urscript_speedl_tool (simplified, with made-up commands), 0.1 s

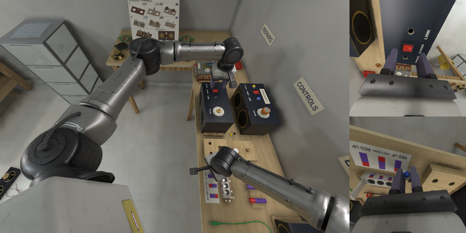R 168 611 87, 0 100 0, -39 0 92, 16. L 217 465 464, 0 100 -1, -100 0 3, 47. Base. Camera 650, 0 86 51, 100 0 0

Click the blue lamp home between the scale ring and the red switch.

right: speedl(in_tool([-0.153, 0.112, -0.024, 0.00, 0.00, 0.00]), a=5)
right: rq_move(255)
left: speedl(in_tool([0.000, 0.000, -0.006, 0.00, 0.00, 0.00]), a=5)
left: rq_move(128)
set_base([0.000, 0.000, 0.00])
